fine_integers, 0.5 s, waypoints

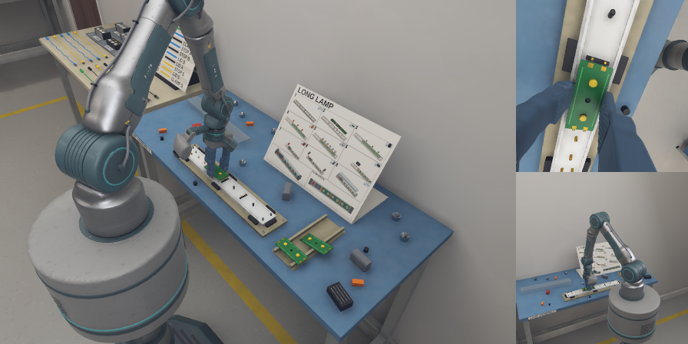R 409 136 42, -17 1 -99, -98 6 17, 39. Base. Camera -147 -682 853, 53 56 -64, 73 -68 1
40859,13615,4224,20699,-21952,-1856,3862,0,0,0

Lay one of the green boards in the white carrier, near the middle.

40819,13625,3938,20657,-21905,-1970,5391,0,-1,0
